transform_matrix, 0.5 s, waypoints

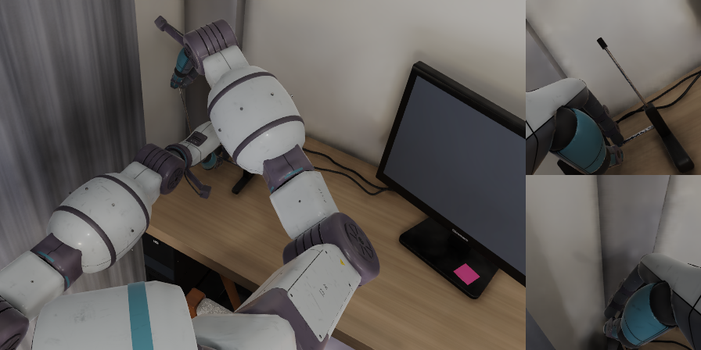R 932 -343 211, 27 42 -87, 81 -59 -3, 0, tips 21 49 153, 30 70 154, 6 67 154. L 848 -428 38, 39 -36 -85, -63 56 -53, 1, tips 21 -46 153, 31 -67 155, 6 -68 154. Camera -83 -207 944, 67 -24 -71, -25 -96 9
right matrix: 0.525 0.806 0.274 0.932 0.688 -0.591 0.420 -0.343 0.500 -0.032 -0.865 0.211; gripper: 0.000; thumb: 0.021 0.049 0.153; index: 0.030 0.070 0.154; middle: 0.006 0.067 0.154
left matrix: -0.667 -0.632 0.394 0.848 -0.745 0.563 -0.357 -0.428 0.004 -0.532 -0.847 0.038; gripper: 0.001; thumb: 0.021 -0.046 0.153; index: 0.031 -0.067 0.155; middle: 0.006 -0.068 0.154

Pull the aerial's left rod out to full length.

right matrix: 0.525 0.806 0.274 0.933 0.688 -0.591 0.420 -0.343 0.500 -0.032 -0.865 0.214; thumb: 0.021 0.051 0.153; index: 0.030 0.068 0.154; middle: 0.005 0.068 0.154
left matrix: -0.667 -0.632 0.394 0.848 -0.745 0.564 -0.357 -0.428 0.004 -0.532 -0.847 0.037; gripper: 0.000; thumb: 0.023 -0.060 0.148; index: 0.030 -0.057 0.151; middle: 0.006 -0.065 0.152
